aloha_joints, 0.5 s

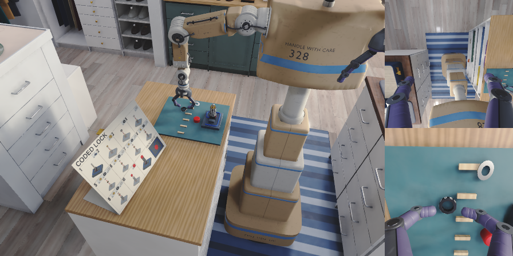R joints 0 81 -109 85 19 -5 5, -50 -576 27, 0 0 -100, 5 100 0, 41, tips 0 -29 130, 0 28 131. L joints 155 -14 -146 65 -43 85 -97, 396 82 616, 1 0 -100, 0 -100 0, 126, tips 0 75 146, 0 -74 147. Torso joints 738. Base. Camera 1119 -258 1062, -69 -16 -70, -22 98 -1
[2.706, -0.241, -2.547, 1.135, -0.756, 1.477, -1.694, 1.00, 0.000, 0.075, 0.146, 0.000, -0.074, 0.147, 0.003, 1.407, -1.906, 1.479, 0.334, -0.080, 0.083, 0.33, 0.000, -0.029, 0.130, 0.000, 0.028, 0.131, 0.738, 0.000, 0.000, 0.000]

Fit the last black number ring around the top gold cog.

[2.706, -0.241, -2.547, 1.135, -0.756, 1.477, -1.694, 1.00, 0.000, 0.075, 0.146, 0.000, -0.074, 0.147, -0.009, 1.342, -1.898, 1.395, 0.333, -0.067, 0.110, 0.22, 0.000, -0.024, 0.130, 0.000, 0.021, 0.131, 0.737, 0.000, 0.000, 0.000]
